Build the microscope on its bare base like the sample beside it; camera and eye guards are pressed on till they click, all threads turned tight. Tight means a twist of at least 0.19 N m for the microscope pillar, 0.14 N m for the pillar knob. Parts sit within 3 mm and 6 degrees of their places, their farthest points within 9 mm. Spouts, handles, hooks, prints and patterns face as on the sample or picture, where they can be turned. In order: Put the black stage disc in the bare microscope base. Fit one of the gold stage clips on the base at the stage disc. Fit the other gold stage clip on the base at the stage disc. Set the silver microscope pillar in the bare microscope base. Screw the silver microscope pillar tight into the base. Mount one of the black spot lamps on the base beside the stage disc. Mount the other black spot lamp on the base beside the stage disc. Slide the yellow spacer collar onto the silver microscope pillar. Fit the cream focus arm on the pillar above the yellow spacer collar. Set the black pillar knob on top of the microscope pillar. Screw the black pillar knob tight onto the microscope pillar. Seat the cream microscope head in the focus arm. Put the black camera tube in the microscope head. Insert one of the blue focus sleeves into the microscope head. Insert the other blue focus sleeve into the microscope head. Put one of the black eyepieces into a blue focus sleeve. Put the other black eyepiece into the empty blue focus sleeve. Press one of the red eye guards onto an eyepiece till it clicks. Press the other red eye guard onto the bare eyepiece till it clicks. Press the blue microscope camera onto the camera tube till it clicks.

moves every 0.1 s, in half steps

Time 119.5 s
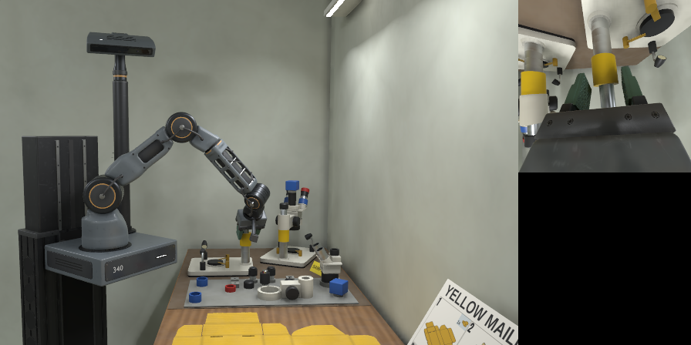C505 R490595667481579558405501468050e438498623

R513448459
R516446450496494498500
R524448426485480493500
R530454401475464488540
R536472383466450481540
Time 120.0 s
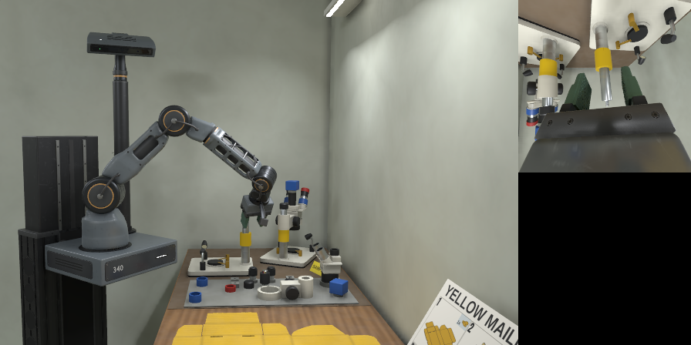C505 R495582653479584551409502459050e435494617

R538494378462440475540
R540512384461436467540
R541522390463434463500
R541532396468432458500
R544542402472432454500
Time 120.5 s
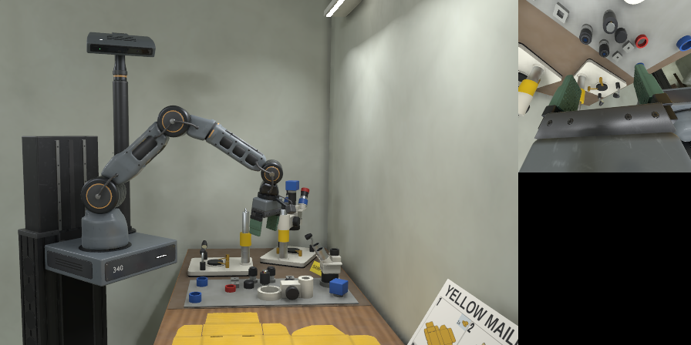C505 R505582622488599510444501417086e436494613

R550552407480434452500
R553562413486436451500
R554580425490442455500
R551588441495452460500
R541580464498470474500
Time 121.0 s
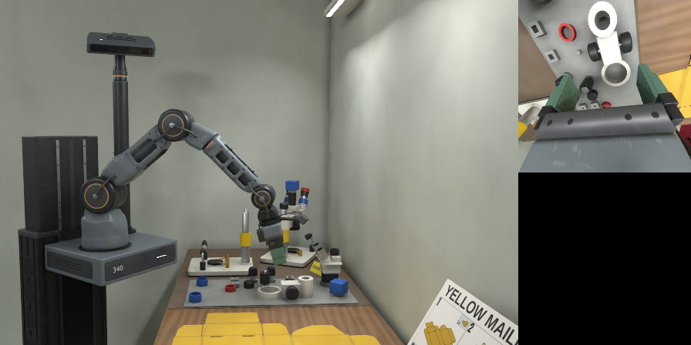C505 R520601599530595501501500400094e440499605

R529564484499486488500
R516540497500494496500
R506522499500498498500
hold
R500502500
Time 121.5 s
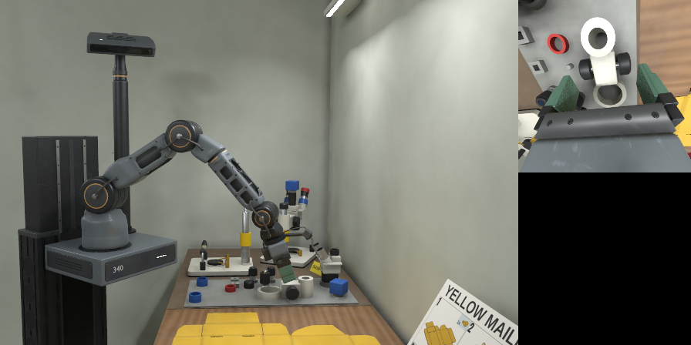C505 R524610597535594502508500400094e445505603

hold
hold
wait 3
R504514502
R508530501500502500500
R512542501
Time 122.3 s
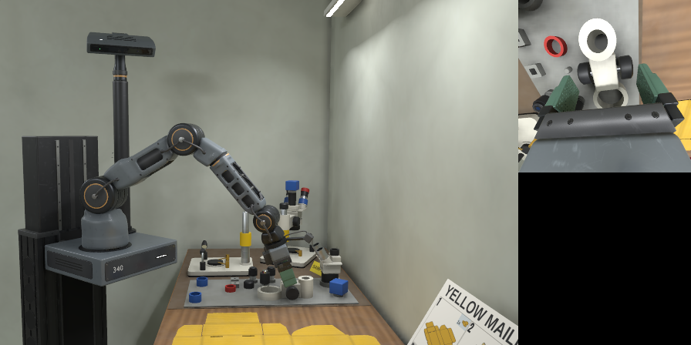C505 R525614597535594502507500400094e446508603

R514544501
R514540501
R512532501
R506520501
R504510500
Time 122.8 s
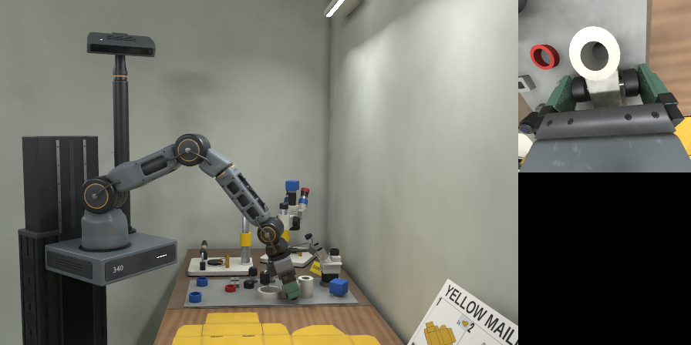C505 R528623597535594502507500400094e451515602

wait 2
R500498500500500500460
R500500500500500500460
R500500500500500500460
hold
R500498500500500500460
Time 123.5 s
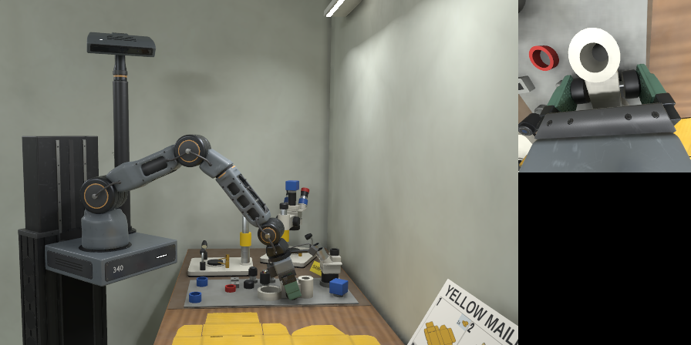C505 R528623597535594502507500400090e451516602

R500498500500500500490
R500498500500500500490
R500498500500500500490
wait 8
R498476502
R494450504
R479418514
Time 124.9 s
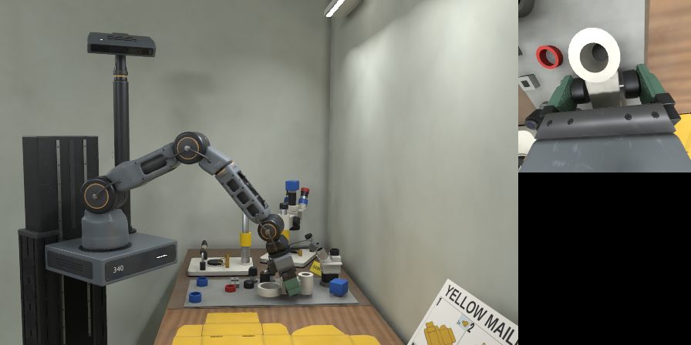C505 R528618598535594502507500400090e449513603

R460400525
R441390541
R428394554500498500500
R423400565
R424404573500498502500
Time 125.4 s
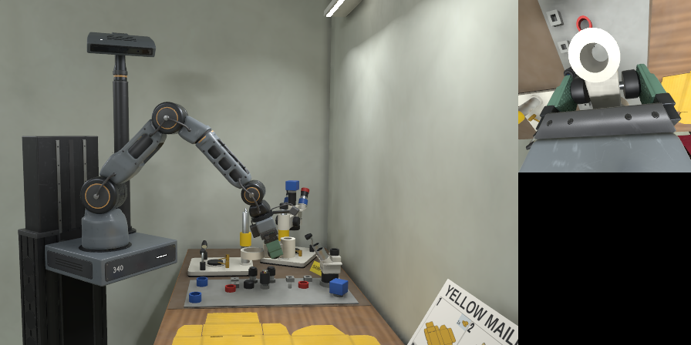C505 R513592609536593502508500400090e431490609

R424410581
R427414586500498502500
R429418592
R432422598500498500500
R436428604
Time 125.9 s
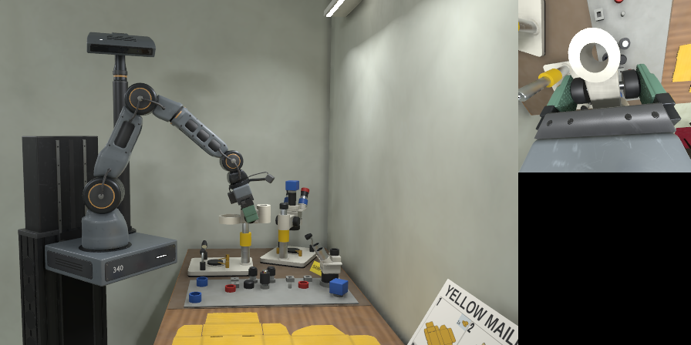C505 R494570632535594503509499400090e407477616

R441432611500498500500
R448442619502496502500
R456454622
R467480609
R476508592500498500500
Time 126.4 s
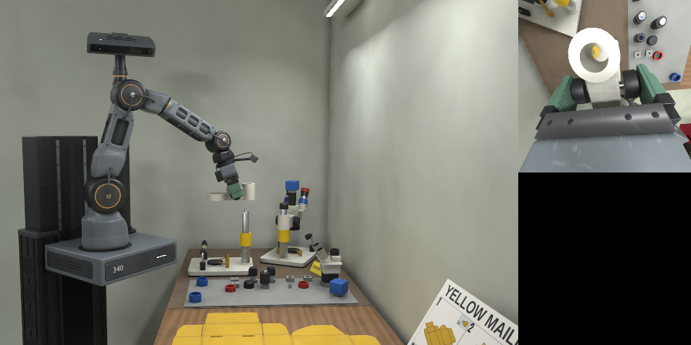C505 R482557659535594504511500401090e398474621

R487532561
R495544533
R499536510
R498520502
R498506500
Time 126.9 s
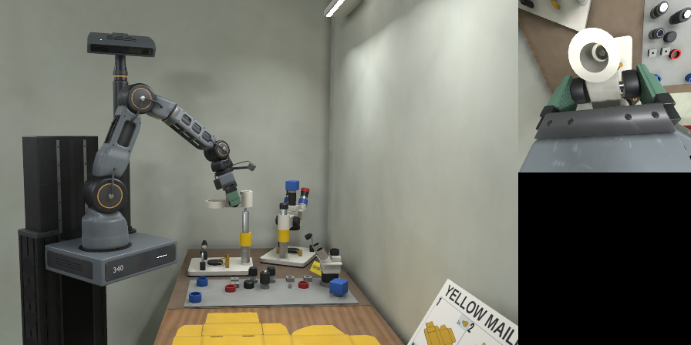C505 R480566670535594504512500401090e403476626

hold
hold
hold
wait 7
R498506498
R498516498
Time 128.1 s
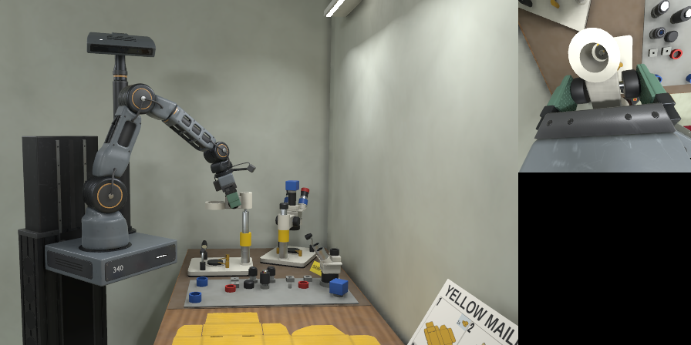C505 R480567670535594504512500401090e403477626

R498522498
R498518498
R500510498
hold
R500498500
hold
R498500500
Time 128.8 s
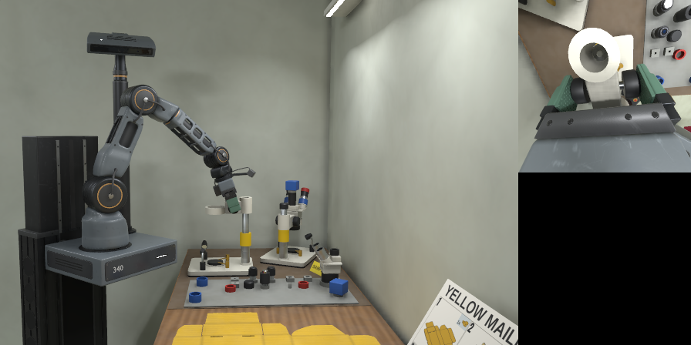C505 R480571670534594504512500401090e405477627

R498516500
R500536500
R500552500
R500558500
R498556500
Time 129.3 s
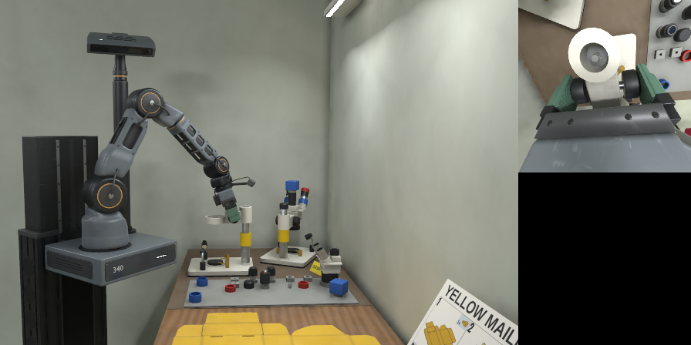C505 R480580670535594504512500401090e410480631

R498550500
R498534500
R500518500
R500506498
hold
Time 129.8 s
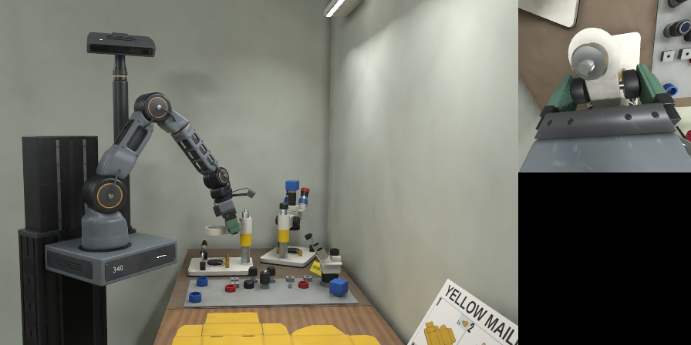C505 R480590670535594504512500401090e414483633

R500500500500500500500
hold
hold
R500502500500500500510
hold
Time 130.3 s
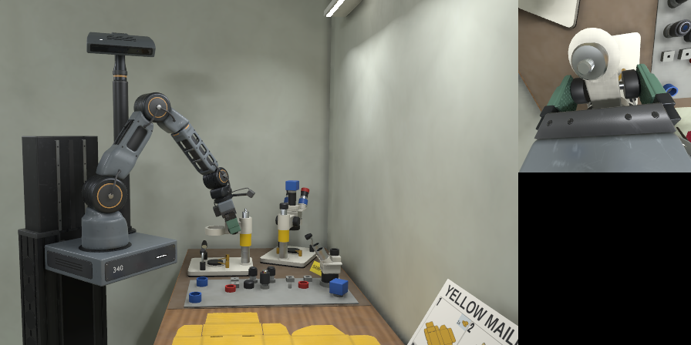C505 R480590670535594505512500401090e414483634

hold
hold
hold
hold
hold
hold
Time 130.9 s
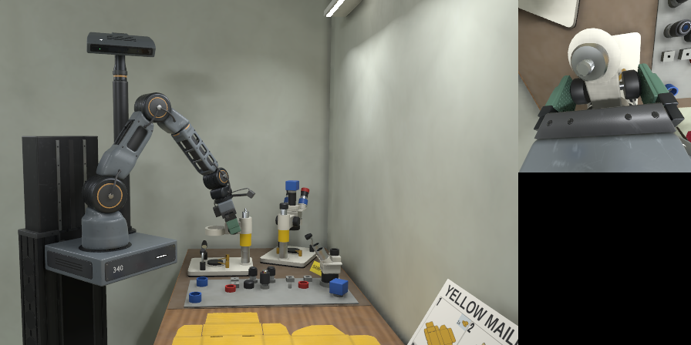C505 R480590670535594505512500401094e414483634

R494482499
R486464497
R480450498
R480446498
R479440494
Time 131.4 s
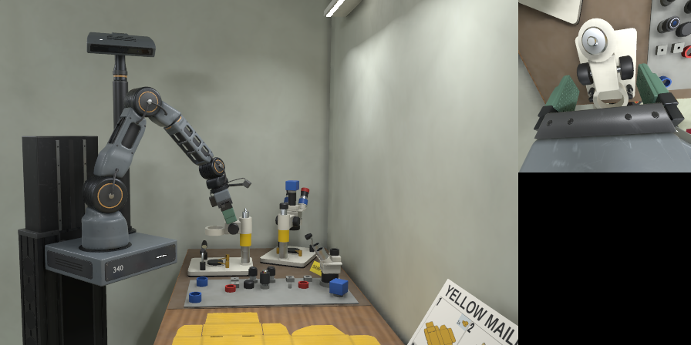C505 R476580670535594505512500401094e407479629

R481438486500502502500
R487446469501504506500
R500462448499508510460
R518492422497512516460
R532518403498516518460
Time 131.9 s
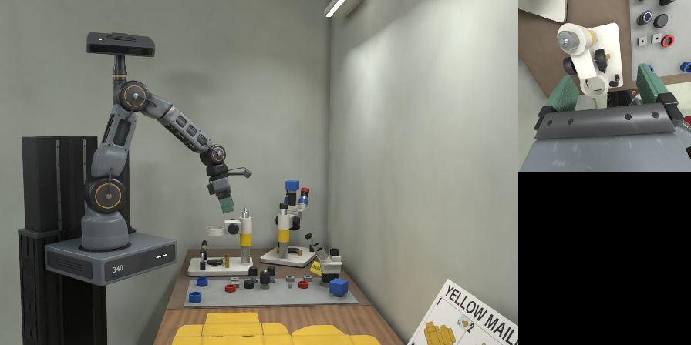C505 R476571656527596502505500400094e400475622

R541544394500518520500
R545558396500518520460
R546570400500518520460
R546578406500516518465
R543588412499514516500
